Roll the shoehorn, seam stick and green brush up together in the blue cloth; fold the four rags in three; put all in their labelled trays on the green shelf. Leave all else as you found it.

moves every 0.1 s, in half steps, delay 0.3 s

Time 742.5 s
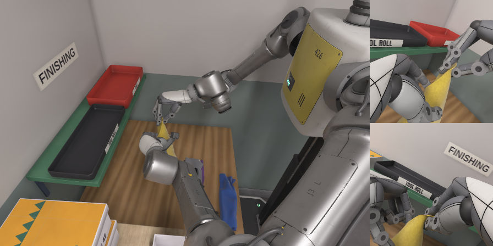C541 R485623396462591484408462506000t518546635i525555636m506550633r489551631e557628476 L488635387540557571587500451015t515472634i516427636m507453580r489457571e528577265

Rt502521492
Rt502521492
Rt502521492
Rt502521492
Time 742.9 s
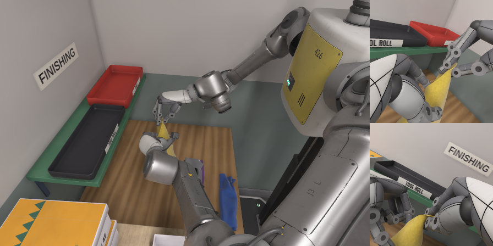C541 R485623396462591484408462506000t518546635i525555636m506550633r489551631e557628476 L488635387540557571587500451015t515472634i516427636m507453580r489457571e528577265

Rt502521492
Rt502521492
Rt502521492
Rt502521492
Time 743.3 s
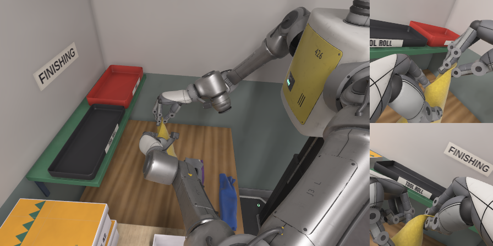C541 R485623396462591484408462506000t518546635i525555636m506550633r489551631e557628476 L488635387540557571587500451015t515472634i516427636m507453580r489457571e528577265

Rt502521492
Rt502521492
Rt502521492
Rt502521492
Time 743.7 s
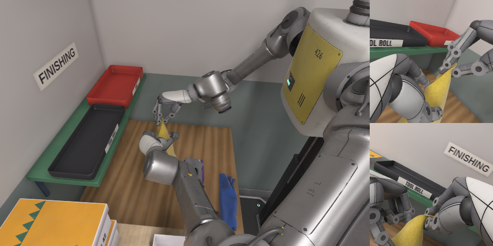C541 R485623396462591484408462506000t518546635i525555636m506550633r489551631e557628476 L488635387540557571587500451015t515472634i516427636m507453580r489457571e528577265

Rt502521492
Rt502521492
Rt502521492
Rt502521492
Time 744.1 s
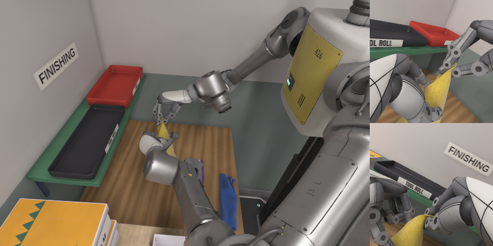C541 R485623396462591484408462506000t518546635i525555636m506550633r489551631e557628476 L488635387540557571587500451015t515472634i516427636m507453580r489457571e528577265

Rt502521492
Rt502521492
Rt502521492
Rt502521492
Rt502521492
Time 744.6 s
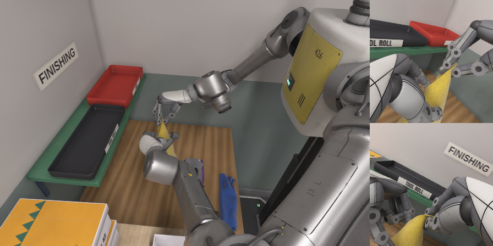C541 R485623396462591484408462506000t518546635i525555636m506550633r489551631e557628476 L488635387540557571587500451015t515472634i516427636m507453580r489457571e528577265

Rt502521492
Rt502521492 L503506500
Rt502521492 L503512500
Rt502521492 L504516498
Rt502521492 L504516498
Rt502521492 L504518498
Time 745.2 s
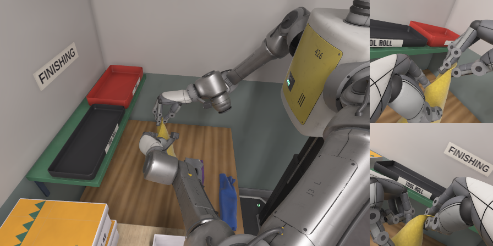C541 R485623396462591484408462506000t518546635i525555636m506550633r489551631e557628476 L488635387540557571587500451015t515472634i516427636m507453580r489457571e528577265

Rt502521492 L504518498
Rt502521492 L502516497
Rt502521492 L502516497
Rt502521492 L502518497
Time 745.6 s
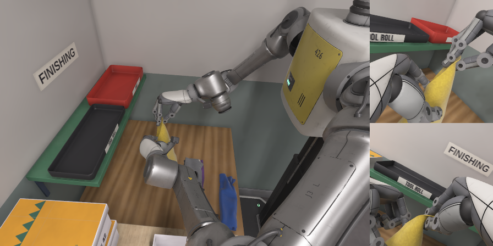C541 R485623396462591484408462506000t518546635i525555636m506550633r489551631e557628476 L488639386540557571587500451015t515472634i516427636m507453580r489457571e529579266

Rt502521492 L502518497
Rt502521492 L502518497
Rt502521492 L502520497
Rt502521492 L501520496
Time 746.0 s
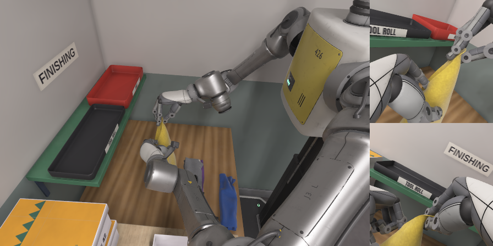C541 R485623396462591484408462506000t518546635i525555636m506550633r489551631e557628476 L488643385540557571587500451015t515472634i516427636m507453580r489457571e529581266

Rt502521492 L501518496
Rt502521492 L502518494
Rt502521492 L504518495
Rt502521492 L504510498
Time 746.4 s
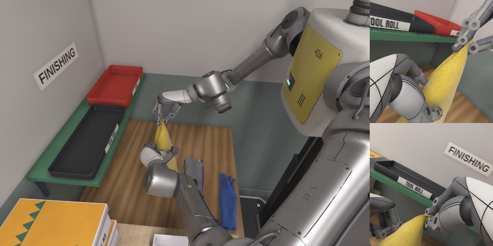C541 R485623396462591484408462506000t518546635i525555636m506550633r489551631e557628476 L488648384540557571587500451015t515472634i516427636m507453580r489457571e530583267

Rt502521492
Rt502521492 L502500501
Rt502521492
Rt502521492
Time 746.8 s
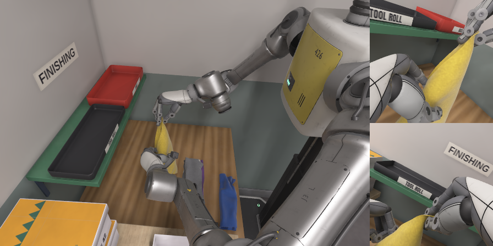C541 R485623396462591484408462506000t518546635i525555636m506550633r489551631e557628476 L488651383540557571587500451015t515472634i516427636m507453580r489457571e530585267

Rt502521492
Rt502521492
Rt502521492
Rt502521492
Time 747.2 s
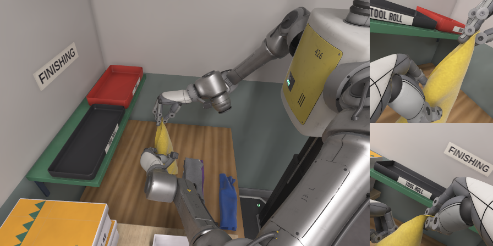C541 R485623396462591484408462506000t518546635i525555636m506550633r489551631e557628476 L488651383540557571587500451015t515472634i516427636m507453580r489457571e530585267

Rt502521492 L504498501
Rt502521492 L511504499
Rt502521492 L515508497
Rt502521492 L517510495
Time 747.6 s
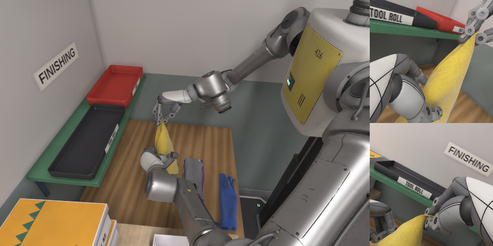C541 R485623396462591484408462506000t518546635i525555636m506550633r489551631e557628476 L488651383540557571587500451015t515472634i516427636m507453580r489457571e530585267

Rt502521492 L514508496
Rt502521492 L512508494
Rt502521492 L509508495
Rt502521492 L508508493
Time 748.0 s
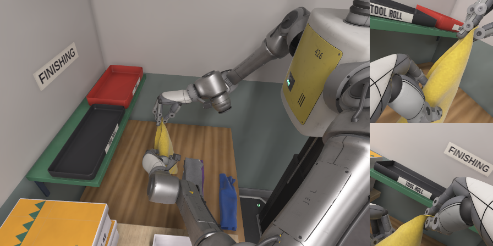C541 R485623396462591484408462506000t518546635i525555636m506550633r489551631e557628476 L490653382540557571587500451015t515472634i516427636m507453580r489457571e532587266

Rt502521492 L507506491
Rt502521492 L506506489
Rt502521492 L506506489
Rt502521492 L504504488
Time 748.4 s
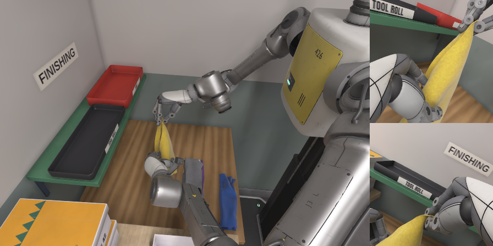C541 R485623396462591484408462506000t518546635i525555636m506550633r489551631e557628476 L492655381540557571587500451015t515472634i516427636m507453580r489457571e534588265

Rt502521492 L503502487
Rt502521492
Rt502521492
Rt502521492
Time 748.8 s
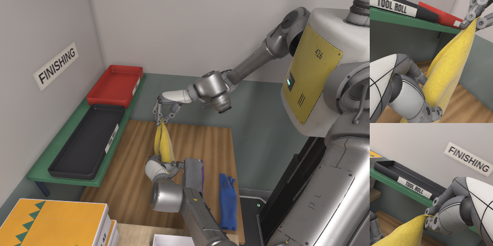C541 R485623396462591484408462506000t518546635i525555636m506550633r489551631e557628476 L492656378540557571587500451015t515472634i516427636m507453580r489457571e535587264

Rt502521492
Rt502521492
Rt502521492
Rt502521492
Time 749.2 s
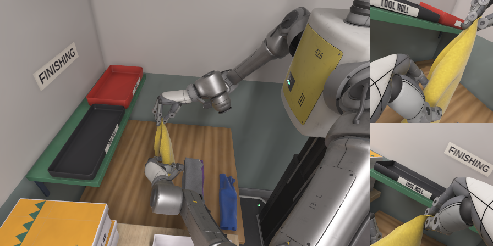C541 R485623396462591484408462506000t518546635i525555636m506550633r489551631e557628476 L492657377540557571587500451015t515472634i516427636m507453580r489457571e535587263

Rt502521492
Rt502521492
Rt502521492
Rt502521492
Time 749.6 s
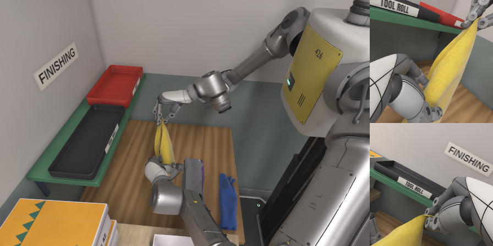C541 R485623396462591484408462506000t518546635i525555636m506550633r489551631e557628476 L492657377540557571587500451015t515472634i516427636m507453580r489457571e535587263

Rt502521492
Rt502521492
Rt502521492
Rt502521492
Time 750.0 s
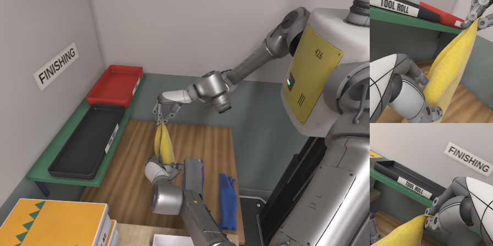C541 R485623396462591484408462506000t518546635i525555636m506550633r489551631e557628476 L492657377540557571587500451015t515472634i516427636m507453580r489457571e535587263

Rt502521492
Rt502521492 L503496502
Rt502521492 L501490508
Rt502521492 L499482517
Rt502521492 L498478522
Rt502521492 L498476522
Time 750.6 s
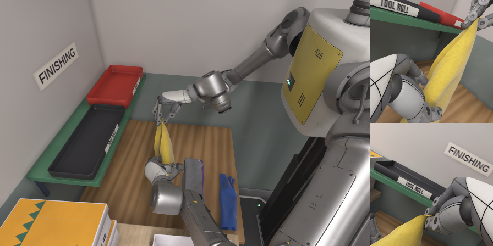C541 R485623396462591484408462506000t518546635i525555636m506550633r489551631e557628476 L492657377540557571587500451015t515472634i516427636m507453580r489457571e535587263

Rt502521492 L498474519
Rt502521492 L498474519
Rt502521492 L499476517
Rt502521492 L501474518
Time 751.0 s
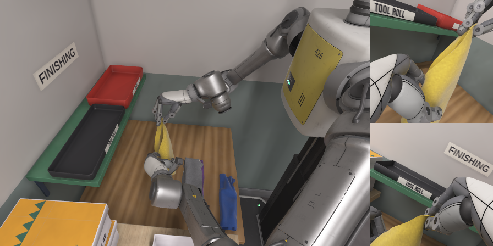C541 R485623396462591484408462506000t518546635i525555636m506550633r489551631e557628476 L491653380540557571587500451015t515472634i516427636m507453580r489457571e533586264

Rt502521492 L499472517
Rt502521492 L496470518
Rt502521492 L498468519
Rt502521492 L499466517
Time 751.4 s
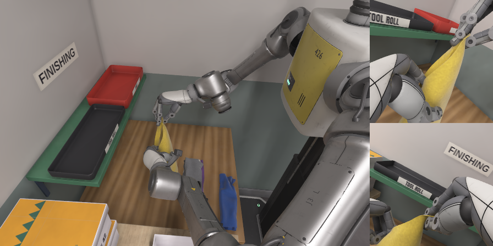C541 R485623396462591484408462506000t518546635i525555636m506550633r489551631e557628476 L491648384540557571587500451015t515472634i516427636m507453580r489457571e532585265

Rt502521492 L500468516
Rt502521492 L499470514
Rt502521492 L500474513
Rt502521492 L501480511
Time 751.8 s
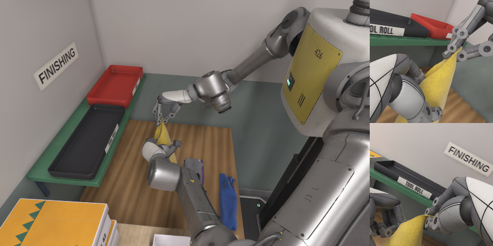C541 R485623396462591484408462506000t518546635i525555636m506550633r489551631e557628476 L490642387540557571587500451015t515472634i516427636m507453580r489457571e530582266

Rt502521492 L505484509
Rt502521492 L507488508
Rt502521492 L506492505
Rt502521492 L506494505
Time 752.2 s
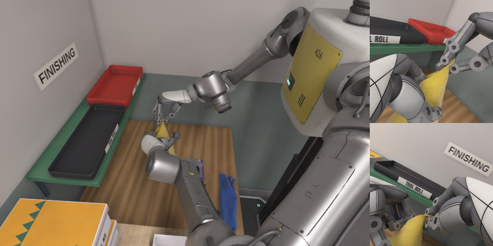C541 R485623396462591484408462506000t518546635i525555636m506550633r489551631e557628476 L489637389540557571587500451015t515472634i516427636m507453580r489457571e528580267

Rt502521492 L504496501
Rt502521492 L504500498
Rt502521492 L503502492
Rt502521492 L503502490
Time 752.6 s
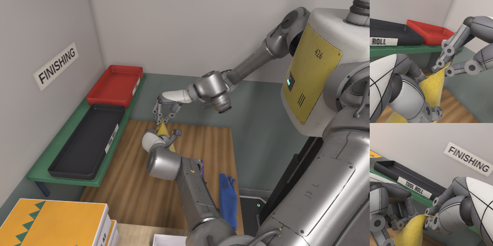C541 R485623396462591484408462506000t518546635i525555636m506550633r489551631e557628476 L490635390540557571587500451015t515472634i516427636m507453580r489457571e528580267

Rt502521492 L502502484
Rt502521492 L502504484
Rt502521492
Rt502521492 L501500498
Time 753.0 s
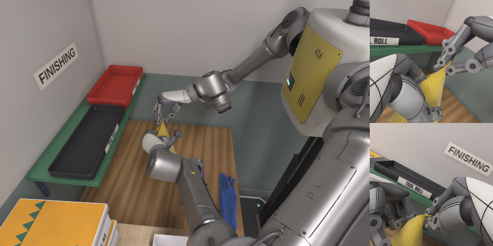C541 R485623396462591484408462506000t518546635i525555636m506550633r489551631e557628476 L490635389540557571587500451015t515472634i516427636m507453580r489457571e529580266

Rt502521492
Rt502521492
Rt502521492
Rt502521492
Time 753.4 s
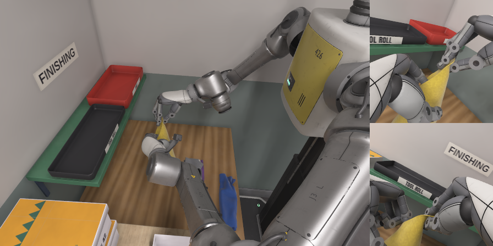C541 R485623396462591484408462506000t518546635i525555636m506550633r489551631e557628476 L490636386540557571587500451015t515472634i516427636m507453580r489457571e530578264

Rt502521492
Rt502521492
Rt502521492
Rt502521492
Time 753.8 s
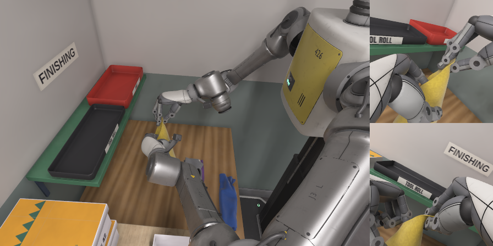C541 R485623396462591484408462506000t518546635i525555636m506550633r489551631e557628476 L490636386540557571587500451015t515472634i516427636m507453580r489457571e530578264

Rt502521492
Rt502521492
Rt502521492
Rt502521492
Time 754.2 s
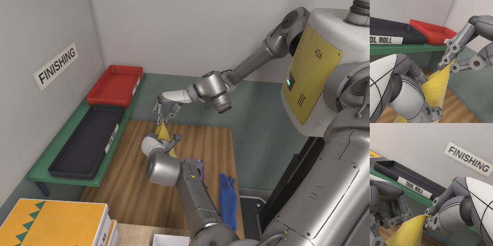C541 R485623396462591484408462506000t518546635i525555636m506550633r489551631e557628476 L490636386540557571587500451015t515472634i516427636m507453580r489457571e530578264

Rt502521492
Rt502521492
Rt502521492
Rt502521492
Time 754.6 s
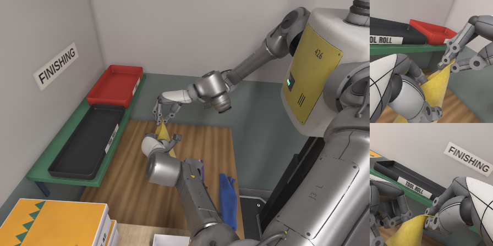C541 R485623396462591484408462506000t518546635i525555636m506550633r489551631e557628476 L490636386540557571587500451015t515472634i516427636m507453580r489457571e530578264

Rt502521492
Rt502521492
Rt502521492
Rt502521492
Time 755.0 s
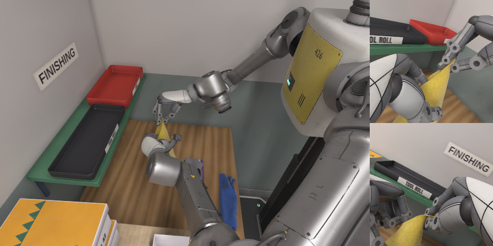C541 R485623396462591484408462506000t518546635i525555636m506550633r489551631e557628476 L490636386540557571587500451015t515472634i516427636m507453580r489457571e530578264

Rt502521492
Rt502521492
Rt502521492
Rt502521492
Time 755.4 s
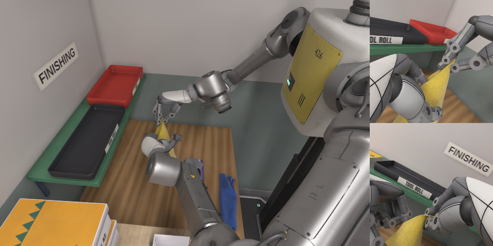C541 R485623396462591484408462506000t518546635i525555636m506550633r489551631e557628476 L490636386540557571587500451015t515472634i516427636m507453580r489457571e530578264

Rt502521492
Rt502521492
Rt502521492
Rt502521492
